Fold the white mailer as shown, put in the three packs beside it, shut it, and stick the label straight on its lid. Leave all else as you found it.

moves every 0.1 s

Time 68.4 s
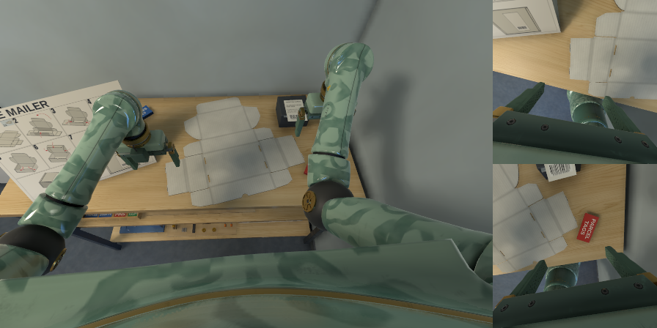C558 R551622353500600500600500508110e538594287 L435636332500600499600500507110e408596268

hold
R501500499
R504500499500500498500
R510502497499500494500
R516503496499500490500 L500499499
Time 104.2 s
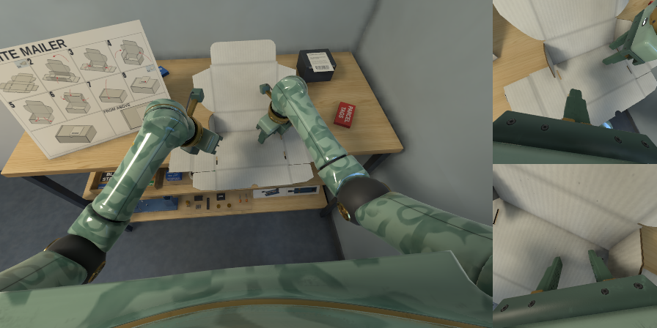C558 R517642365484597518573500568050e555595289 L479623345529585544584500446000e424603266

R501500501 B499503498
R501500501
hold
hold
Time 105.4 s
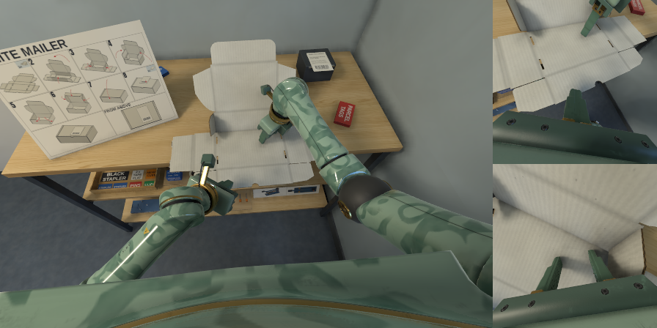C558 R518644366483597518573500568050e556595290 L490638315535573559586500449000e420610236

L522535474506499496500
L518537498504500498500
L512533519
L506512531
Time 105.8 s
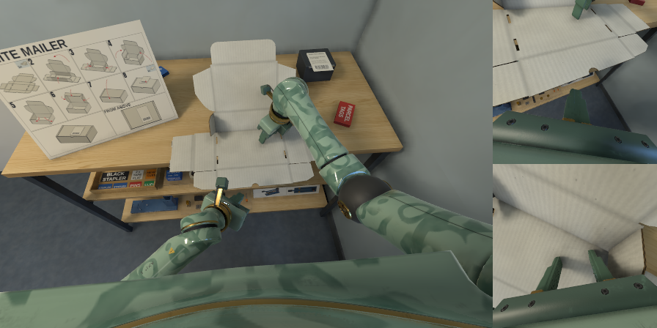C558 R518644366483597518573500568050e556594290 L497652315537569562586501449000e424611231

L502489532
L499470524
L499461519e501499519
L499462523498500501500
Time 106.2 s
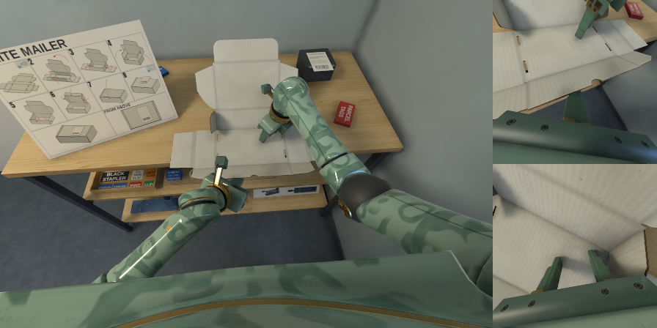C558 R518644367483597519573500568049e556594290 L497641323536570562586501449000e425611239

R500509496 L498468530496500502500
L497479537494500503500
L497490540492500504500
L496503540490500505500
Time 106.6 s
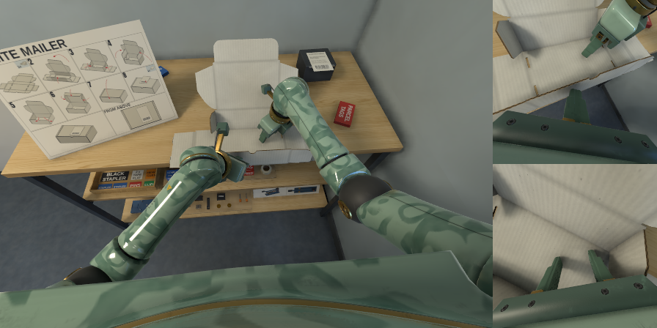C558 R518644367483597519573500568049e556594290 L496635338532578554586500449000e431609253

L496512537490500506500
L497510524494500504500
R500509497499499499500 L499502508498500502500
L500491491498500502500
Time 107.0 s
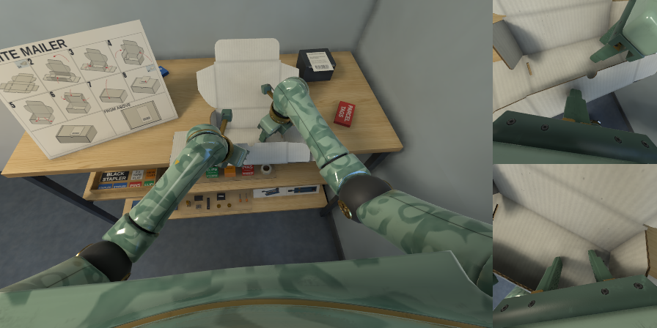C558 R518644367483597519573500568049e556594290 L495637344528583547586500449000e435606263

L501484479496500503500
L500487469495500503500
L497495466495500503500
L486504469495500503500
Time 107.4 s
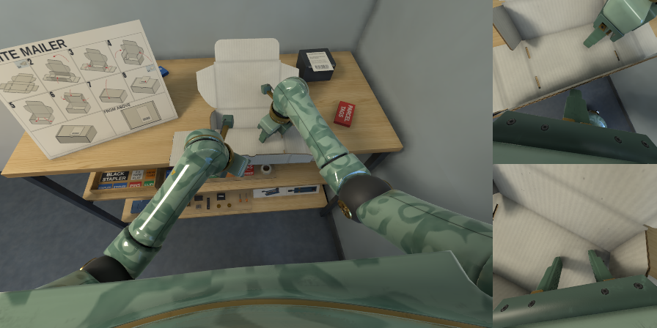C558 R518644367483597519573500568049e556594290 L494633331525587542586500449000e437608257

L477508475496500502500e482505481
L482506486e484502488
L492503495499500501500e493500496
hold
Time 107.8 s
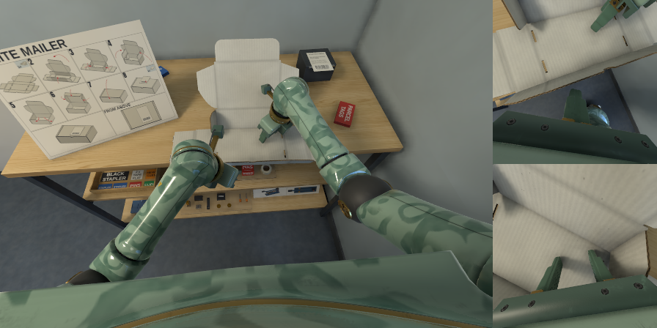C558 R518644367483597519573500568049e556594290 L488636326523589539586500449000e432609252

L500500500
L497500500
L484501497499496499500
L469503494498492498500
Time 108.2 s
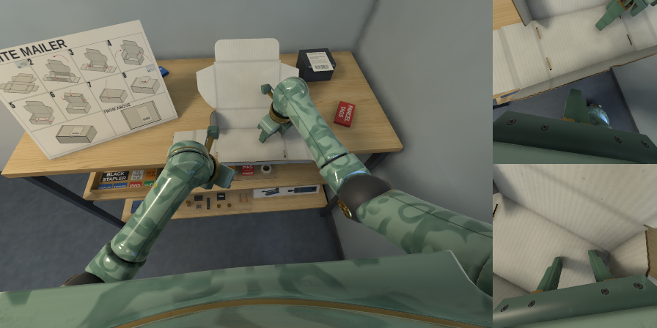C558 R518644367483597519573500568049e556594290 L484636325522589539588499452000e430609251

L461505493498490498500
L461506494498490499500
L466507501498492500500
L473506511498494500500
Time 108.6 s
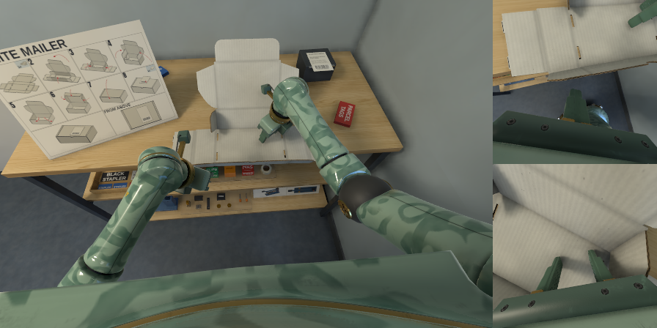C558 R518644367483597519573500568049e556594290 L469638325519590539593497463000e423609244

L482501524497497501500
L491496533497500501500
L500494537496503502500
L508497536495504502500
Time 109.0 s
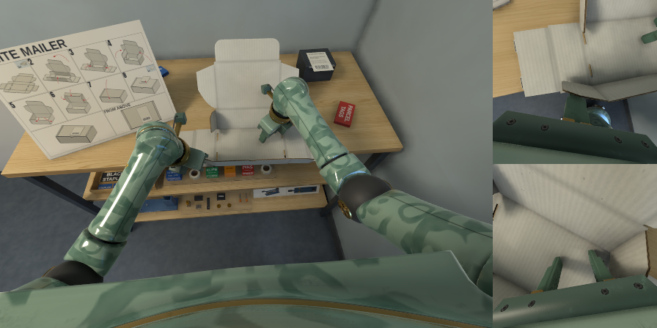C558 R518644367483597519573500568049e556594290 L466638338517592535593497463000e424607255

L518500532494504502500
L526503525494504503500
L533505515494504503500
L537506505493504503500
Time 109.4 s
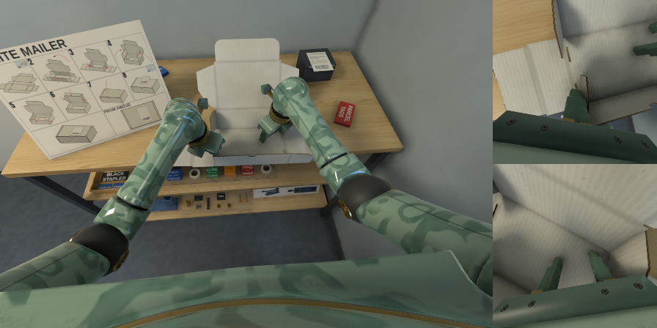C558 R518644367483597518573500568049e556594290 L477639346515596525591497458000e434602270

L536506492493504503500
L532506483494505503500
L519504486496503502500
L505501496498502501500
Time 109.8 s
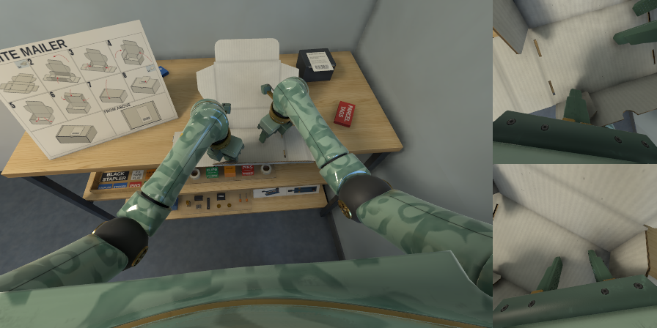C558 R518644367483597519573500568049e556594290 L488641342512598517589497454000e443601273

L487492508499508501500
L474482514500515502500
L476468506500517502500
L487458492500517502500
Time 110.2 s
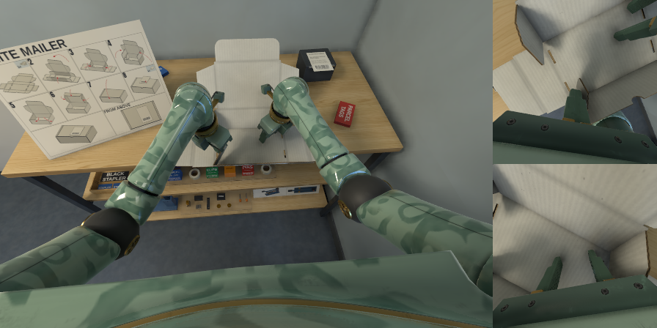C558 R518644367483597518573500568049e556594290 L480631344513598514578499437000e439598276

L505457481500517502500
L517464481500517502530e505495508
L519486498499518502500
L513507520499519502500
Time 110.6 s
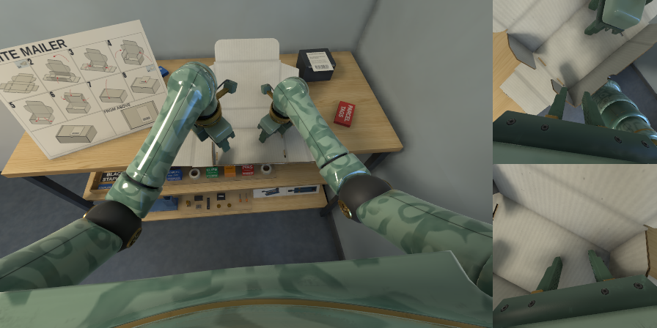C558 R518644367483597519573500568049e556594290 L485621341514598511560500420030e440596279

L510518531498519502500
L509520532499519501540
L509521524500518500540
R500506497 L507522515501518500520
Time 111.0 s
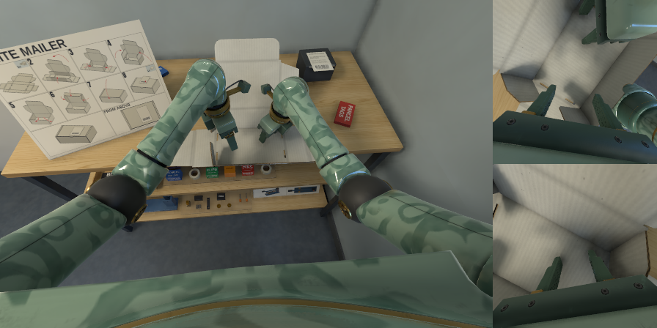C558 R518644366483597518573500568049e556594290 L488630352514599505536500407071e443588288

R500492497 L506523509501519501500
R500475497499500500460 L506524507500519501500
R500457496501504501460 L507523506500518501500
R502451491502509502460 L505522505501516500500
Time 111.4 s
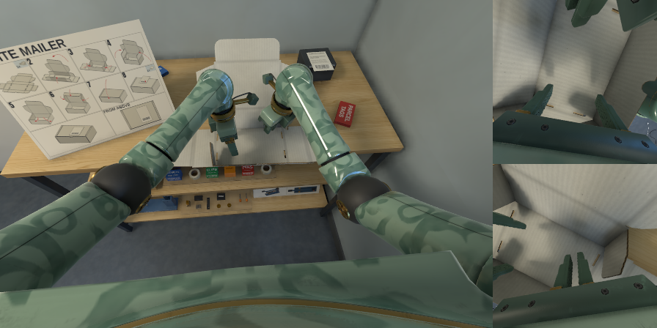C558 R518632365483597519576500566007e555595289 L491639354514599501510499401080e447584291

R509457485502512503500 L504519503501510500500
R519465481502514505500 L502516501
R530475476502515506500 L502514500
R535482474501515507500 L501512499
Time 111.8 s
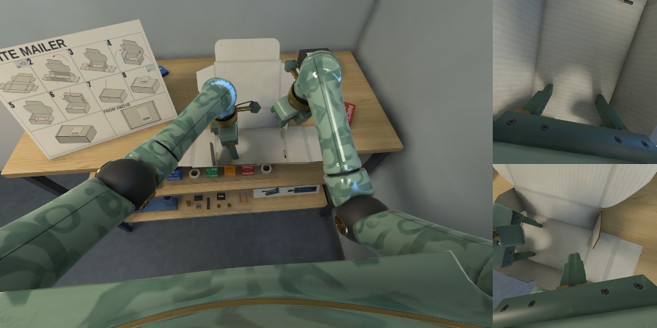C558 R527618356480594526587504549000e555600282 L491645355514599501504500400080e449582292

R525491482500510504500 L501509499
R510498494 L500509499500500500500
R502501501500501500500
R500500501500500500500
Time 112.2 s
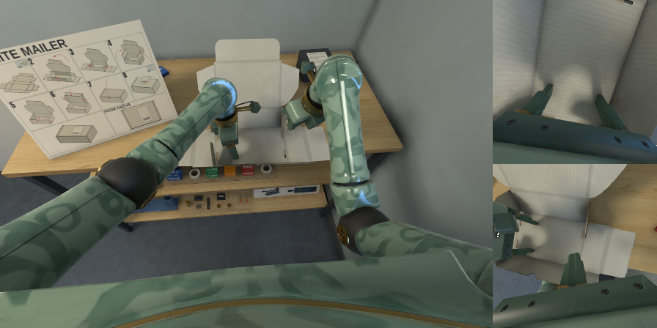C558 R531617354479594528590507544000e556603278 L491645356514599500504500400080e450582293

hold
hold
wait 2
R500501502
R500501503
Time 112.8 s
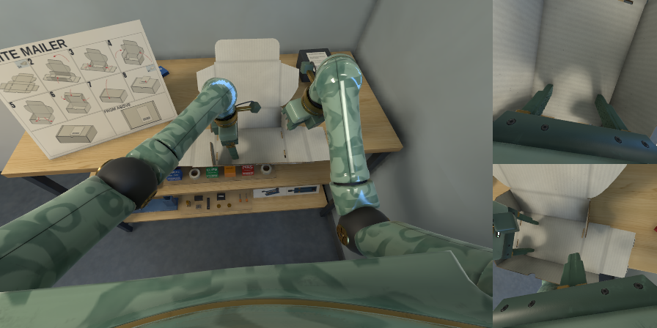C558 R531617354479594528589507544000e556603278 L491645356513599500504500400080e450582293

hold
hold
hold
R511503481500504502500 L501508491501499500500
R522506462500507503500 L501508483501497500500
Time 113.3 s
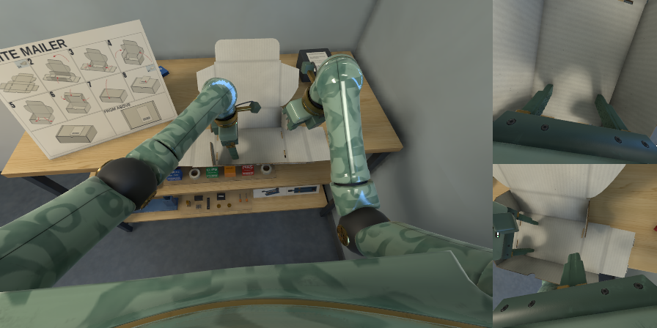C558 R532617351479594528590507542000e556604275 L491645355513599501505500400079e449583292

R527507451500509504500 L501509476500496499500
R527506450500509504500 L500509475
R524510454500508503500 L500509483500498500500
R519516460500507502500
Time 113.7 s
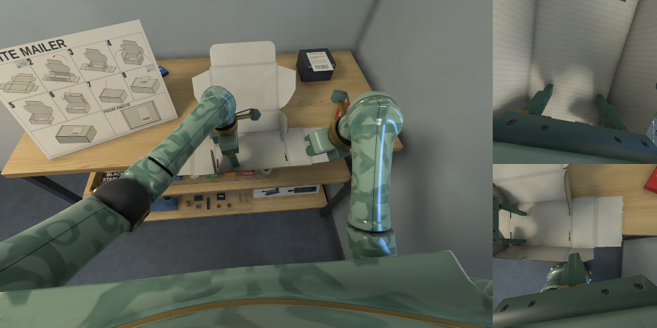C558 R543620332477592532594512531000e559611255 L492645348514599502508500400080e445589287

R510526473
R502535484
R497538494499500500500
R497532501499500500500 L499508496
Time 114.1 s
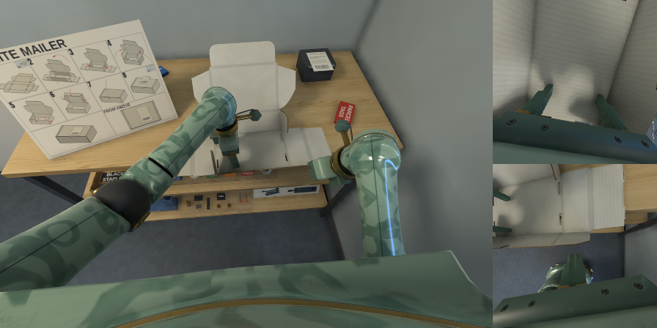C558 R544633324478592532595513528000e565612240 L492645348514599502508500400080e445589286

R498516516498500500500
R500501531497500499500
R496495538496500498500e487496547
R490496537495499498500
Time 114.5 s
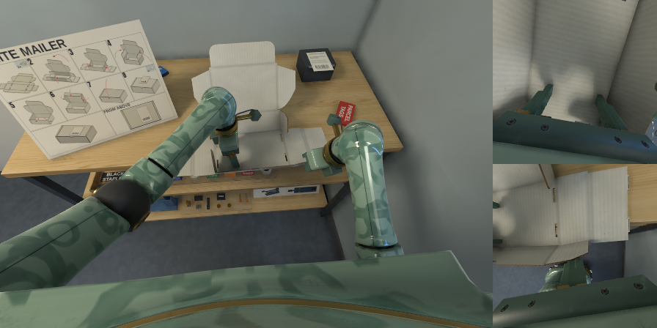C558 R544637334479594528595513527000e563611251 L492645348514599502509500400080e445590286

R479499531494499497500
R471502524494499497500
R464505513494499497500
R462506503493499497500
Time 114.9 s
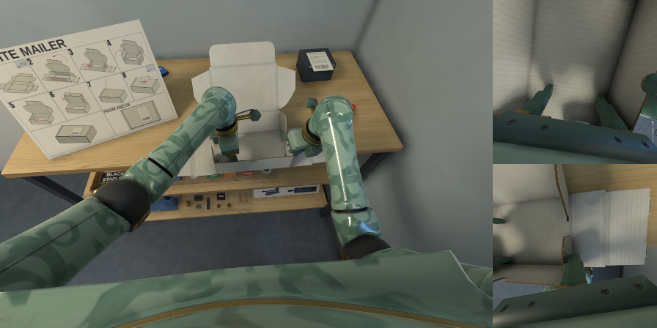C558 R533637344482597519595512528000e555608266 L492645348514599501509500400080e445590286

R464507488493499497500
R469507478494500497500
R482505483496500498500
R495502495499500500500
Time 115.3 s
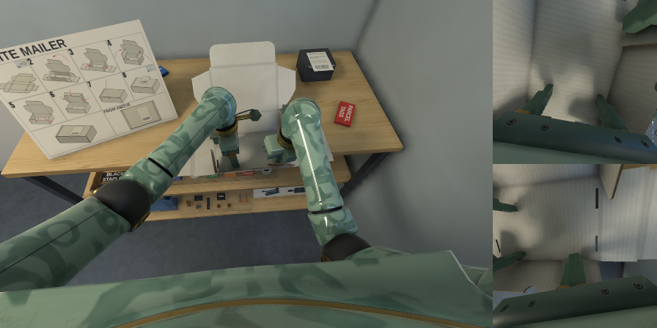C558 R521640339487598511596510527000e546607265 L492645348514599502508500400080e445590286

R509499511504501502500
R519498521509503504500
R527496521513505505500
R532495513514505505500
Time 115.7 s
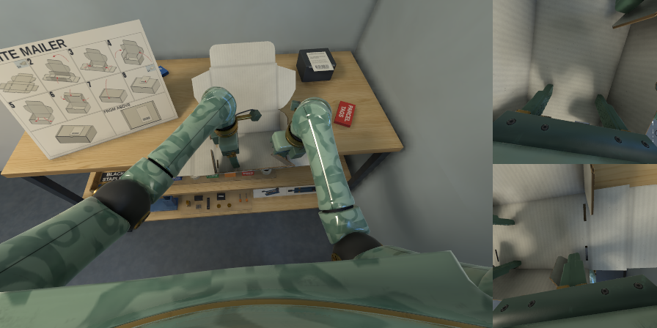C558 R527639345483596522596512525000e554608265 L492645347514599501508500400080e445590286

R533495505515505505500
R530495500514505505500
R519496499509503503500
R508498500
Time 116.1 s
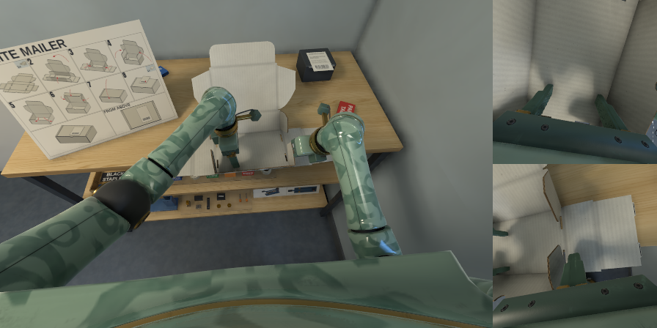C558 R539637345479589540597514521000e565610256 L492645348514599502508500400080e445590286

hold
hold
hold
hold
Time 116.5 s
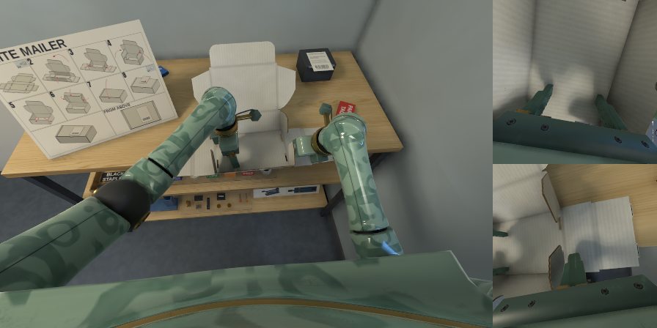C558 R539637345479589540597514521000e565610256 L492645348514599501508500400080e445590286

R499501499
hold
hold
hold
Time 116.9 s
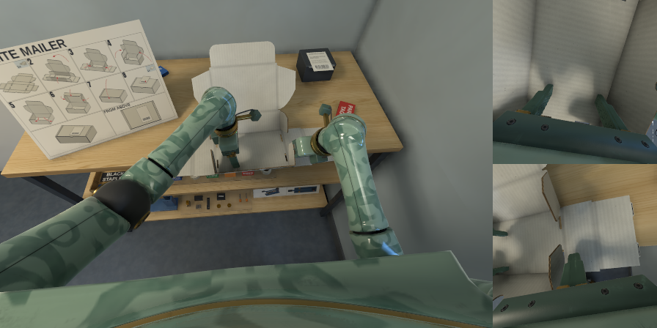C558 R539637345479589540597514521000e565611256 L492645348514599501508500400080e445590286

R513499489506505502500 L498508495500502500500
R526497478512509504500 L497508494500504500500
R533496471515511504500 L496508494
R532497473515511504500
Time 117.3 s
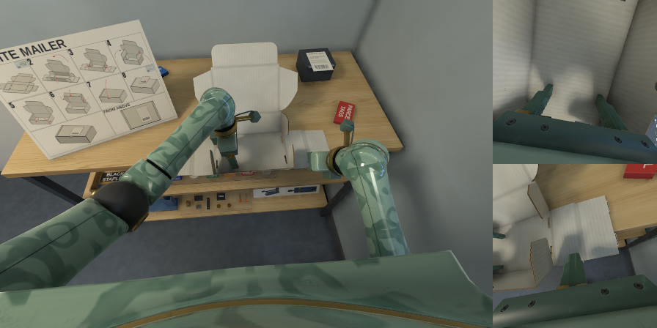C558 R549636336481581556598516511000e570611240 L491645347514599502505501400080e444590286

R529506478516508503500
R525516483518506503500
R522524488518504502500
R518528495516503501500
